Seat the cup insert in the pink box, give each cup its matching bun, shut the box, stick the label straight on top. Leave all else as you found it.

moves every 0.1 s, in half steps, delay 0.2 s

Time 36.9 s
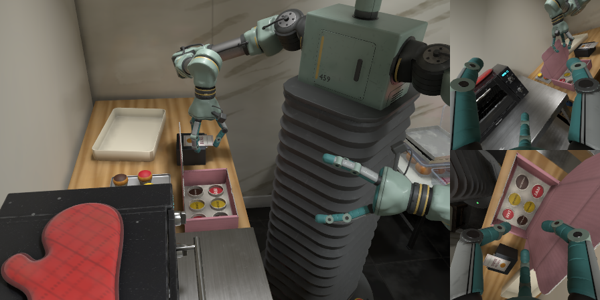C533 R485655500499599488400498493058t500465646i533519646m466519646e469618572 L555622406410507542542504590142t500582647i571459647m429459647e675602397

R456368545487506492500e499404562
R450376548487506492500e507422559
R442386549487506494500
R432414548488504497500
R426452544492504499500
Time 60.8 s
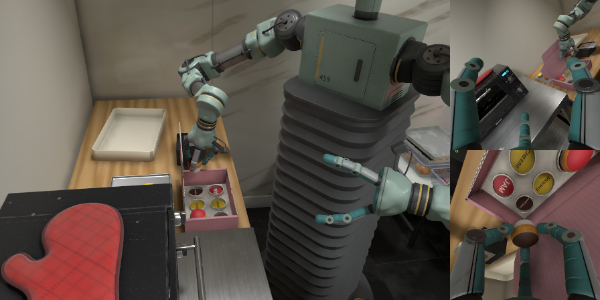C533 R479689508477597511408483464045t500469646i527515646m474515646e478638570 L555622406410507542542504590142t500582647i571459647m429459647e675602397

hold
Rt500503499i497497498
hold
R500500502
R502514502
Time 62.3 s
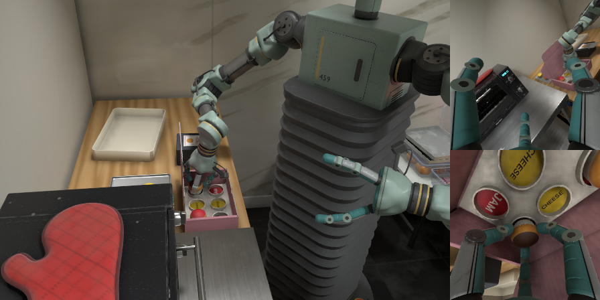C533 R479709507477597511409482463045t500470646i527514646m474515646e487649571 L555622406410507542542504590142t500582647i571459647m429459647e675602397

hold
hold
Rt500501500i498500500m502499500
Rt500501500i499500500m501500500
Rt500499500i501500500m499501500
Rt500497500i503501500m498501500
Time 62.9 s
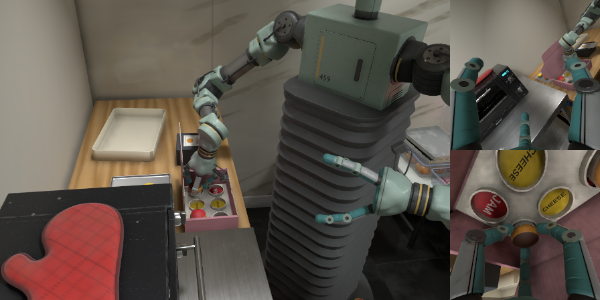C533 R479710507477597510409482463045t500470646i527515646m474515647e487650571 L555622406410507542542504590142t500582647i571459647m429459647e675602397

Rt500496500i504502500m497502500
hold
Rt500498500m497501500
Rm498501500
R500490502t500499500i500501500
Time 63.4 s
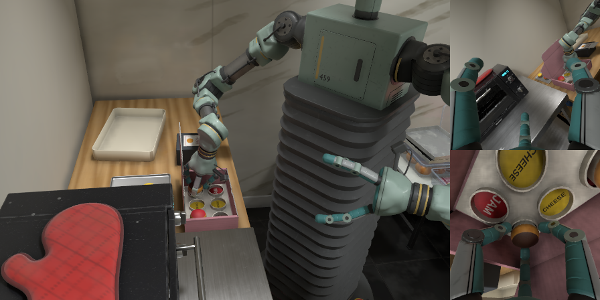C533 R479710507477597510409482463054t500465646i531517646m470517647e487650571 L555622406410507542542504590142t500582647i571459647m429459647e675602397

R500470502
R500444502
R502422502
R502416498498500502500
R506426487494502503500
R512440465487502509500
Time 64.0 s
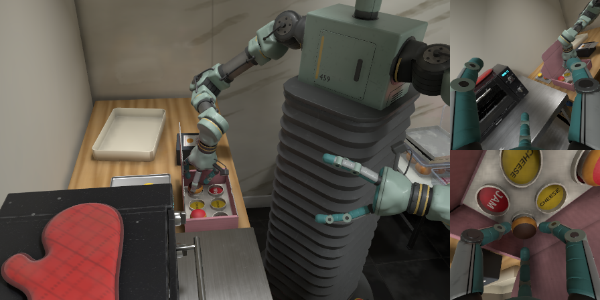C533 R479701507476597510409482463055t500465646i530518646m469518647e483644571 L555622406410507542542504590142t500582647i571459647m429459647e675602397

R522446436478504516500
R531444409469506523500e502520430
R535438391463506526500e508526414
R536436383460506528500e516530403
R533434379460508530500
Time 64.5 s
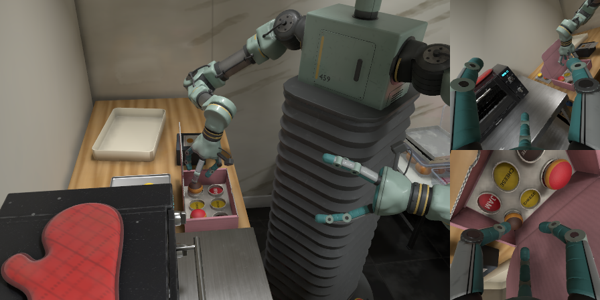C533 R483688496467595498410468469055t500465646i530518646m469518647e481644561 L555622406410507542542504590142t500582647i571459647m429459647e675602397

R531436379460508530500
R529434377458508529500
R525434376458508529500
R521434376458508529500e552532397
R515432377460508530500e560532402
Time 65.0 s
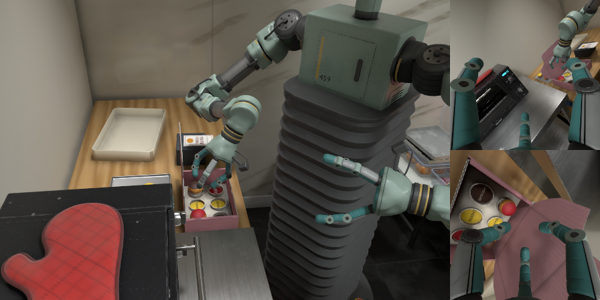C533 R488675469448582475418444486055t500465646i530518646m469518647e486649539 L555622406410507542542504590142t500582647i571459647m429459647e675602397

R506434378462506530500e557522408
R494434378464506530500e542504414
R476434380464506528500e525486422
R455438388469506524500
R427446407478504517500
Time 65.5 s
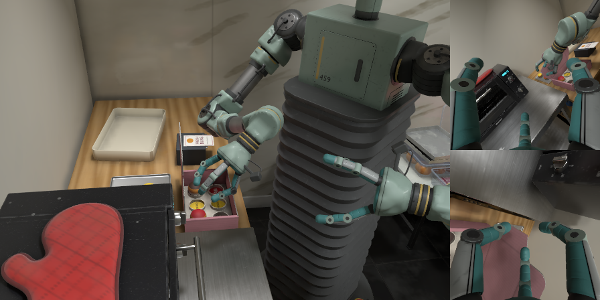C533 R489662442431560459432427508055t500465646i530518646m469518647e497653520 L555622406410507542542504590142t500582647i571459647m429459647e675602397

R401458432
R379474471500498498500e422418509
R368490508512496487500e415420536
R368506547523494479500e416426561
R377518570530492471500e427438572
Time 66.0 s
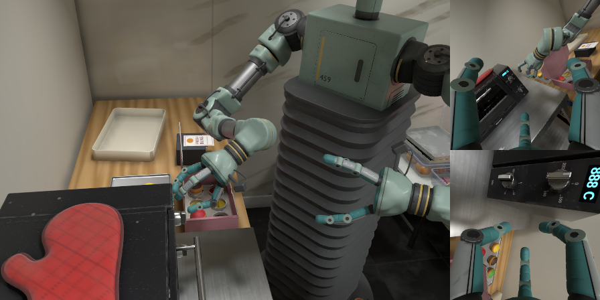C533 R472653426426549455438423517055t500465646i530518646m469518647e487640516 L555622405410507542542504590142t500582647i571459647m429459647e675602397

R389528587532492468500e436446577
R402532595532492466500e447452576
R412540600535492464500e457458571
R419544603535492464500e466462564
R425552606535492464500
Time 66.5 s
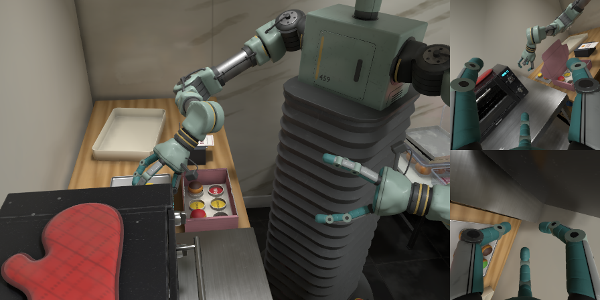C533 R448659441440572464423436499055t500465646i530518646m469518647e474629532 L555622406410507542542504590142t500582647i571459647m429459647e675602397

R429558606533492464500
R431566605533492464500
R435576603530492465500
R444588596528492467500
R451600589524494469500
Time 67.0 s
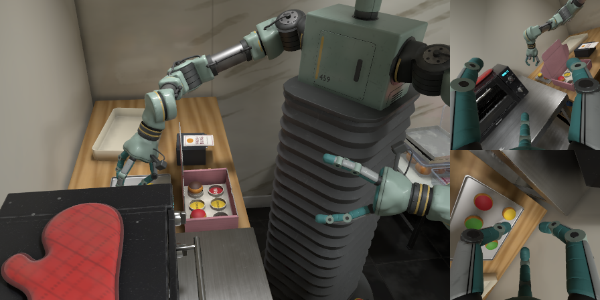C533 R433672462464591482410460481055t500465646i530518646m469518647e469624543 L555622406410507542542504590142t500582647i571459647m429459647e675602397

R461608572519496474500
R473608555513496479500
R486594537
R493570521503498494500
R499540510
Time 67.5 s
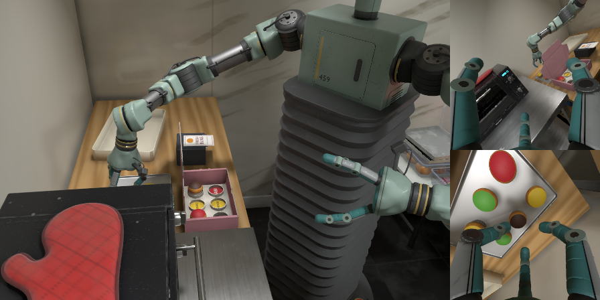C533 R425693478483598495405483473055t500465646i530518646m469518647e472629541 L555622406410507542542504590142t500582647i571459647m429459647e675602397

hold
hold
hold
hold
Re495490491
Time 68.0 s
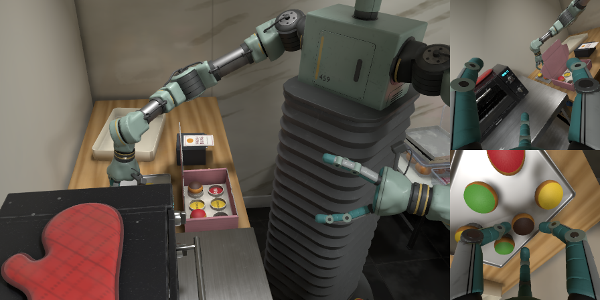C533 R424701480485599496405484472055t500465646i530518646m469518647e473631540 L555622406410507542542504590142t500582647i571459647m429459647e675602397

Re489478493
Re485466494
Re484462496
Re485462492
Re485464488
Re487464488
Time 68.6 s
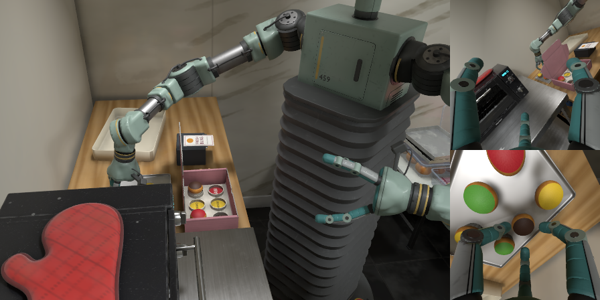C533 R424701480485599496405484472055t500465646i530518646m469518647e470625541 L555622406410507542542504590142t500582647i571459647m429459647e675602397

Re488464484
Re488464482
Re490464481
Re492470481
hold
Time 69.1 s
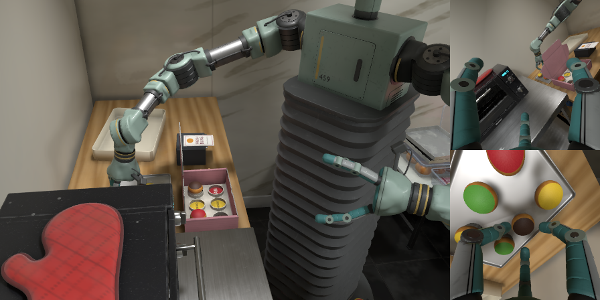C533 R424701480485599496405484472055t500465646i530518646m469518647e467617539 L555622406410507542542504590142t500582647i571459647m429459647e675602397

hold
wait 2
Rt500498500i502501500m499501500
R502500502t500496500i503502500m497502500
R502506502
R502510502t500498500m498501500
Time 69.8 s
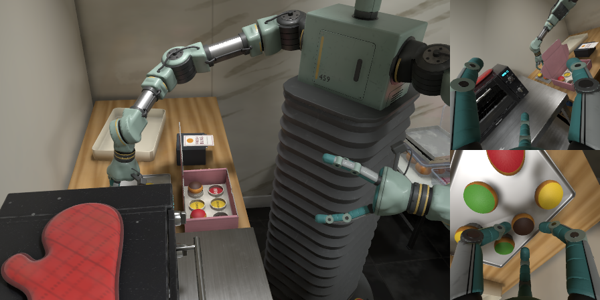C533 R424701480485599496405484472056t500464646i531518646m469518647e466614538 L555622406410507542542504590142t500582647i571459647m429459647e675602397

R502512500
R502512502
R502512502
R502512502
R502512502
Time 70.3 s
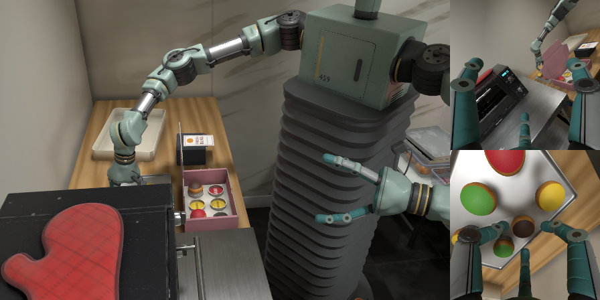C533 R424703480485599496405484472062t500461647i533519646m466519647e467616537 L555622406410507542542504590142t500582647i571459647m429459647e675602397

R502512502
R502512502
R502512502
R502512502
R502512502
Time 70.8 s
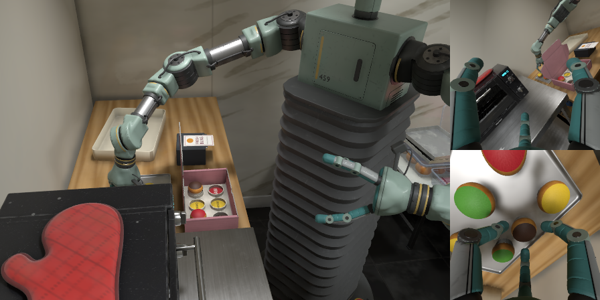C533 R424706480485599496405484472062t500461647i533519646m466519647e468618536 L555622406410507542542504590142t500582647i571459647m429459647e675602397

R502512502
R502510502
hold
hold
hold
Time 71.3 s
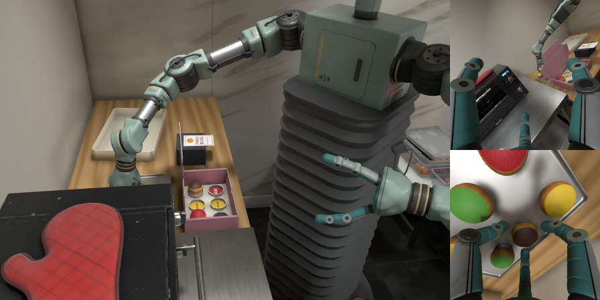C533 R424709480485599496405484472062t500461647i533520646m466519647e469620535 L555622406410507542542504590142t500582647i571459647m429459647e675602397

hold
Rt500505500i496498500m505497500
hold
Rt500505500i496498500
Rt500505500i496498500m505497500
Rt500505500i497498500m505497500
Rt500505500i497498500
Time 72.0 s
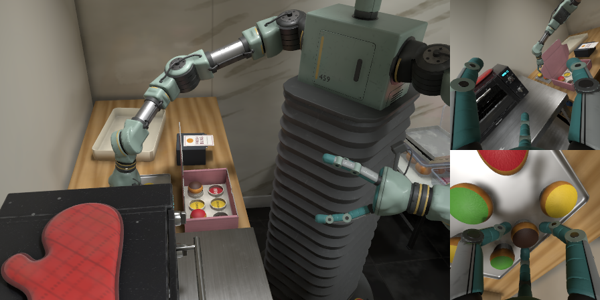C533 R424710480485599496405484472052t500466646i530518646m471517647e469620535 L555622406410507542542504590142t500582647i571459647m429459647e675602397

Rt500499500i497498500m500499500
Rt500499500i496498501
Rt500504499i498498499m505497498
Ri497498499m506496498
hold
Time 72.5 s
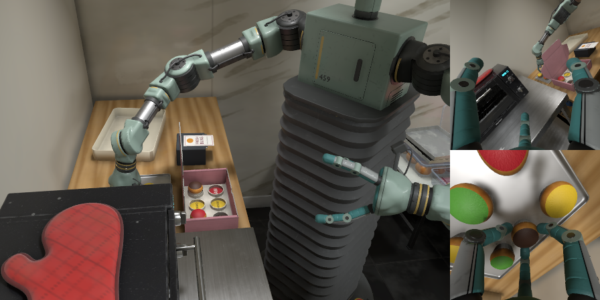C533 R424710480485599496405484472046t500468647i526515647m473515647e469620535 L555622406410507542542504590142t500582647i571459647m429459647e675602397

Ri496498499
hold
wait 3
R502484502
R502460502
R504438502500498500500
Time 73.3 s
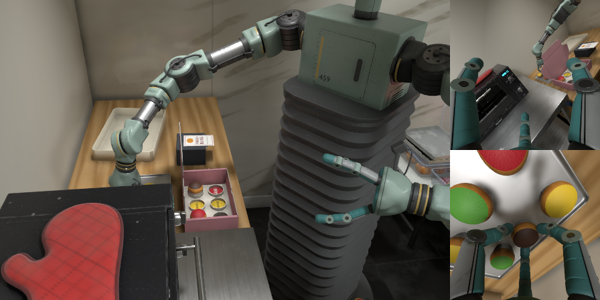C533 R424709480485599496405484472045t500469647i526515646m474515647e469620535 L555622406410507542542504590142t500582647i571459647m429459647e675602397

R511430505500494500500
R525422507500486498500
R539406511500480496500e479442544
R553388510500474496500m505498499e478428550
R563378514500472496500
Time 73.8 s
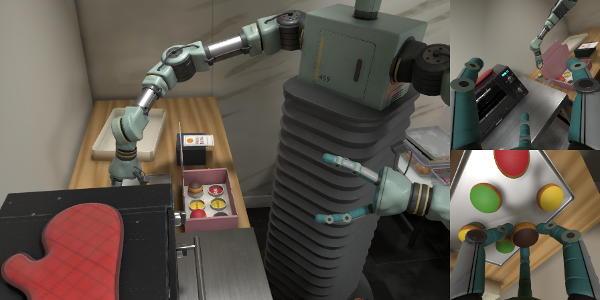C533 R427695480486599495407485466044t500470647i526515646m474515647e465611543 L555622406410507542543504590142t500582647i571459647m429459647e675602398

R567374514502472496500
R569372514503472494500
R569372512503472494500
R571372512503472494500
R575374511503472494500
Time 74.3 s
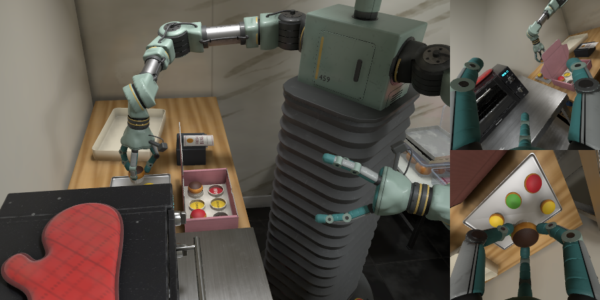C533 R440670482489599493415487448044t500470647i526515646m475515647e462596554 L555622406410507542543504590142t500582647i571459647m429459647e675602397

R577374511502472496500
R579378511502472496500
R583380512502472496500
R589390511502472496500
R598400508502472496500
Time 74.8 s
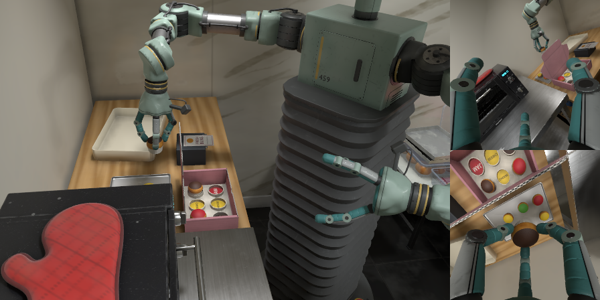C533 R456645485493599493427490432044t500470647i526515646m475515647e462582560 L555622406410507542543504590142t500582647i571459647m429459647e675602397

R604430506502472496500
R605466500502472498500
R599514496500474500500
R592558489498474502500i495499499m504499499
R583594484496474502500
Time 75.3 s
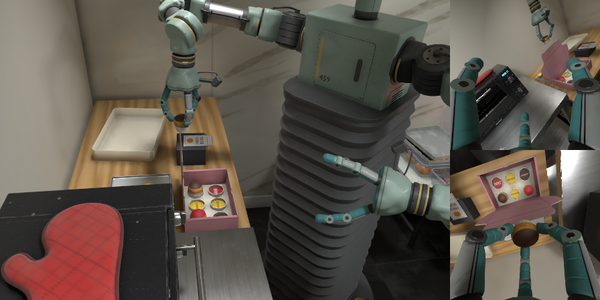C533 R477633485495600493442491419044t500470647i526515646m475515647e463574558 L555622406410507542542504590142t500582647i571459647m429459647e675602397

R573614480496474502500
R565624480496476502500
R557626481494476501500
R552630482494476501500
R546630483494476503500
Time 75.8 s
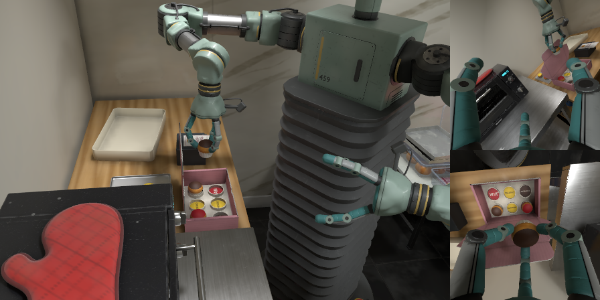C533 R491655480495599490458489410043t500470647i526516647m475515647e462588548 L555622406410507542542504590142t500582647i571459647m429459647e675602397

R540632483496478503500
R534630484496480502500
R527616489496482502500
R519594494496486502500
R510564499
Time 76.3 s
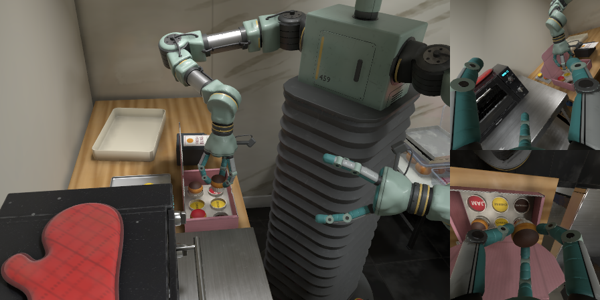C533 R500683476496599486472486405043t500470647i526516647m475515647e465608542 L555622406410507542542504590142t500582647i571459647m429459647e675602397

R504534500498496500500
R502512502
hold
hold
hold
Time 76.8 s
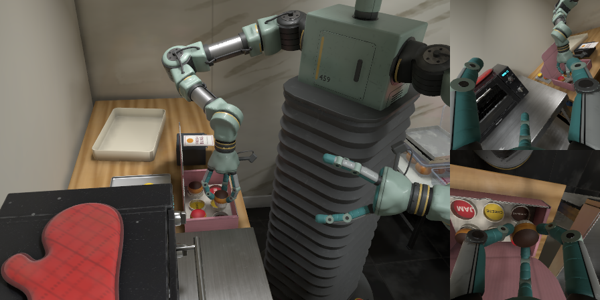C533 R501691476496599485476484404043t500470647i526516647m475515647e466615542 L555622406410507542542504590142t500582647i571459647m429459647e675602397

hold
hold
R500498504
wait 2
R500518504
R500538504
R502558504
R502564504
R502564504
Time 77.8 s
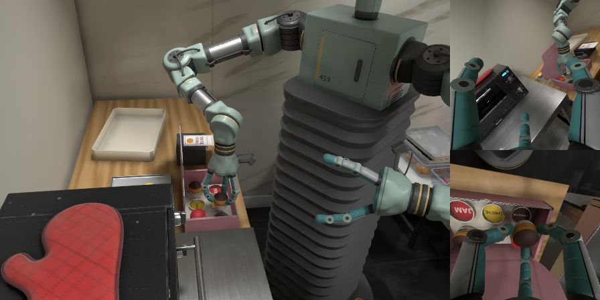C533 R501697476496599485476484404043t500470647i525515646m475515647e467618542 L555622406410507542542504590142t500582647i571459647m429459647e675602397

R500558504
R500546504
R500534502m505498498
hold
R500508502
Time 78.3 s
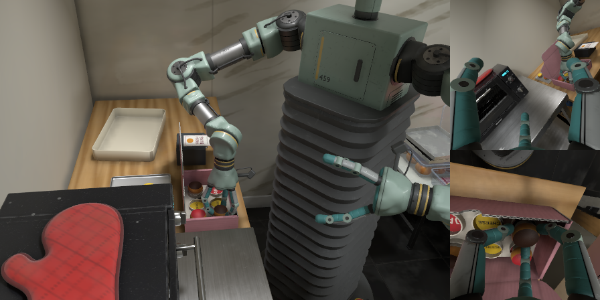C533 R501708476496599485476485404043t500470647i525515646m475515647e470625542 L555622406410507542542504590142t500582647i571459647m429459647e675602397

Ri497500499
hold
hold
Rt500501500i498499500m502499500
Rt500499500i500499500m500499500
Rt500498500i501500500m499501500
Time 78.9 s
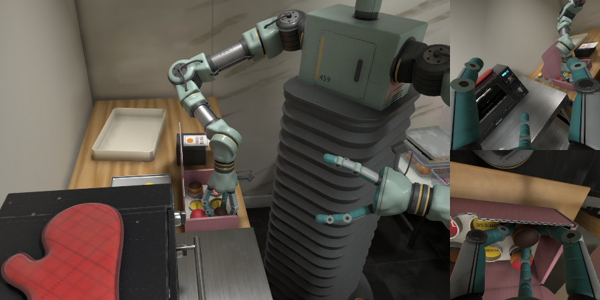C533 R501709476496599485476484404043t500471646i526516646m475516646e470626542 L555622406410507542542504590142t500582647i571459647m429459647e675602397

Rt500497500i502501500m498501500
Rt500496500i503502500m497502500
hold
Ri501501500
Rm499500500
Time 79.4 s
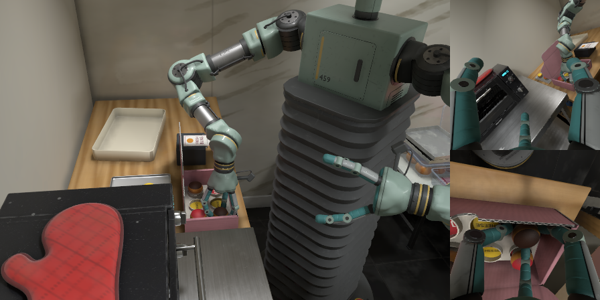C533 R501710476496599485476484404051t500467646i529518647m472518647e470626542 L555622406410507542542504590142t500582647i571459647m429459647e675602397

R502484502i500499500m499500500
R502464502
R500434502
R500408500
R500386502502500502500
R502370502507498509500
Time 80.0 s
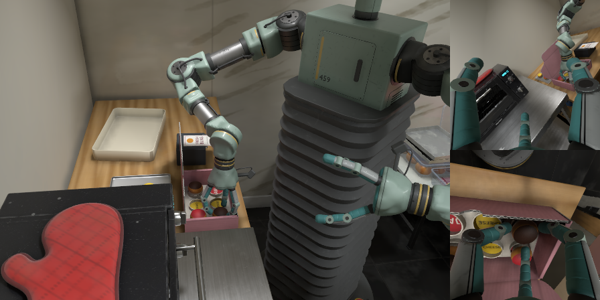C533 R501703476496599485476484404052t500466646i529517647m471518647e468621543 L555622406410507542542504590142t500582647i571459647m429459647e675602397

R502360504510498513500
R502354502514498518500
R496354503516500518500
R488352503518502518500
R478354501520504518500
